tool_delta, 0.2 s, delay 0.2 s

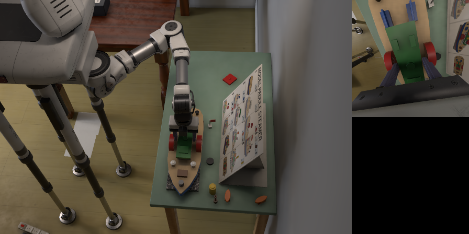R -62 1416 910, 0 100 0, 99 0 -11, 63. Base. Camera 1528, -6 81 58, 100 7 0

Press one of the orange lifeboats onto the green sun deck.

R482515467500500500500 B500500500
